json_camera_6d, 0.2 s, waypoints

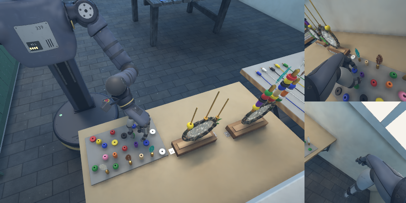R -519 71 354, -2 63 77, 41 71 -57, 96, tips 15 -12 123, 21 106 124, 4 106 125, -13 107 122, -28 104 102. L -59 142 629, -12 85 51, -95 -25 19, 16, tips 16 -25 125, 16 -68 126, 7 -44 74, -10 -40 66, -22 -39 60. Base. Camera 1362, 2 -63 -77
{"right": {"position": [-0.519, 0.071, 0.354], "rotation": [0.911, -0.310, 0.273, 0.412, 0.708, -0.573], "gripper": 0.096, "thumb": [0.015, -0.012, 0.123], "index": [0.021, 0.106, 0.124], "middle": [0.004, 0.106, 0.125], "ring": [-0.013, 0.107, 0.122], "little": [-0.028, 0.104, 0.102]}, "left": {"position": [-0.059, 0.142, 0.629], "rotation": [-0.290, 0.465, -0.836, -0.949, -0.254, 0.188], "gripper": 0.016, "thumb": [0.016, -0.025, 0.125], "index": [0.016, -0.068, 0.126], "middle": [0.007, -0.044, 0.074], "ring": [-0.010, -0.040, 0.066], "little": [-0.022, -0.039, 0.060]}, "base": [0.000, 0.000, 0.000]}

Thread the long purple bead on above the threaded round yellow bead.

{"right": {"position": [-0.519, 0.071, 0.354], "rotation": [0.911, -0.310, 0.273, 0.413, 0.708, -0.574], "gripper": 0.096, "thumb": [0.015, -0.012, 0.123], "index": [0.021, 0.106, 0.124], "middle": [0.004, 0.106, 0.125], "ring": [-0.013, 0.107, 0.122], "little": [-0.028, 0.104, 0.102]}, "left": {"position": [-0.063, 0.154, 0.631], "rotation": [-0.290, 0.465, -0.836, -0.949, -0.254, 0.188], "gripper": 0.016, "thumb": [0.015, -0.025, 0.125], "index": [0.016, -0.068, 0.126], "middle": [0.006, -0.044, 0.074], "ring": [-0.010, -0.040, 0.066], "little": [-0.021, -0.039, 0.060]}, "base": [0.000, 0.000, 0.000]}
